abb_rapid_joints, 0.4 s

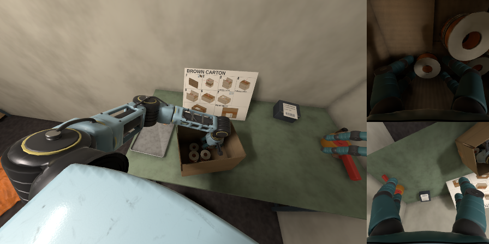R joints 124 79 -103 124 98 -89 -45, 427 -292 377, 27 7 -96, -2 100 6, 112, tips 18 -66 131, 19 67 131, -19 66 131, -19 -66 131. L joints 59 19 -91 82 56 -78 16, 455 50 32, 8 7 -99, -60 80 1, 53, tips 19 35 130, 19 -35 131, -19 -34 131, -19 33 131. Torso joints 848. Base. Head 29 54. Camera 117 34 678, 50 29 -82, 49 -87 0
T_ROB_R: MoveAbsJ [123.7,78.7,-103.4,124.0,97.8,-88.8,-45.2], vmax, fine, tool0;
T_ROB_R: g_MoveTo 111.7;
T_ROB_R: Set_thumb [18.4,-66.0,131.1];
T_ROB_R: Set_index [18.6,66.7,131.0];
T_ROB_R: Set_middle [-18.6,66.2,130.9];
T_ROB_R: Set_ring [-18.6,-65.9,131.0];
T_ROB_L: MoveAbsJ [59.3,18.6,-91.1,82.5,55.9,-77.8,16.2], vmax, fine, tool0;
T_ROB_L: g_MoveTo 53.3;
T_ROB_L: Set_thumb [18.8,34.8,130.4];
T_ROB_L: Set_index [18.6,-34.7,131.1];
T_ROB_L: Set_middle [-18.6,-33.9,130.9];
T_ROB_L: Set_ring [-18.6,33.4,130.8];
Set_torso [848.1];
Set_base [0.0,0.0,0.0];
Set_head [29.5,54.5];

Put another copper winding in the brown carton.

T_ROB_R: Set_thumb [18.4,-65.6,130.9];
T_ROB_R: Set_index [18.6,66.4,131.1];
T_ROB_R: Set_middle [-18.6,66.1,130.5];
T_ROB_R: Set_ring [-18.6,-66.1,130.6];
T_ROB_L: MoveAbsJ [67.6,22.8,-83.8,95.6,63.5,-91.5,18.9], vmax, fine, tool0;
T_ROB_L: g_MoveTo 62.5;
T_ROB_L: Set_thumb [19.0,39.0,131.3];
T_ROB_L: Set_index [18.6,-40.0,130.9];
T_ROB_L: Set_middle [-18.6,-39.7,130.9];
T_ROB_L: Set_ring [-18.6,39.7,130.8];
Set_base [0.1,0.1,0.0];
